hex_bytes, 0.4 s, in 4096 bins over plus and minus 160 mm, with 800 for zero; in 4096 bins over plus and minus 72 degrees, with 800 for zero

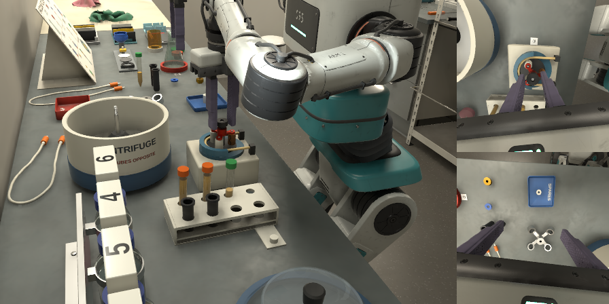R -143 356 1330, 0 100 0, 20 0 -98, 128. L -6 426 912, 0 100 0, 88 0 48, 35. Base. Camera 563, 1 48 88, 100 -2 0

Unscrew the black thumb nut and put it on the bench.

800800800800800800000800800800800800808E19800800800
